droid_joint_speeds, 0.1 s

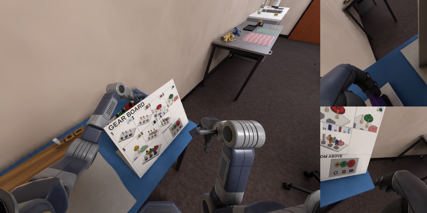R joints -9 18 6 135 -4 -116 0, 387 -182 1010, 0 0 -100, 100 0 0, 96, tips 15 -12 123, 21 106 124, 4 106 125, -13 107 122, -28 104 102. L joints 16 52 -34 55 45 -65 -27, 669 127 908, 2 -4 -100, -80 60 -4, 21, tips 14 -28 124, 24 -63 125, 6 -66 126, -10 -43 56, -22 -42 51. Torso joints 614. Base. Head 0 46. Camera 115 0 1477, 70 0 -72, 0 -100 0

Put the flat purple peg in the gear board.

[0.00, 0.00, 0.00, 0.00, 0.00, 0.00, 0.00, 0.00, 0.000, 0.000, 0.000, 0.000, 0.000, 0.000, 0.000, 0.000, 0.000, 0.000, 0.000, 0.000, 0.000, 0.000, 0.000, -0.01, -0.02, 0.00, -0.04, 0.00, 0.05, -0.04, 0.94, 0.000, 0.000, 0.000, 0.000, 0.000, 0.000, 0.000, 0.000, 0.000, 0.000, 0.000, 0.000, 0.000, 0.000, 0.000, 0.000, 0.000, 0.000, 0.00, 0.00, 0.00]
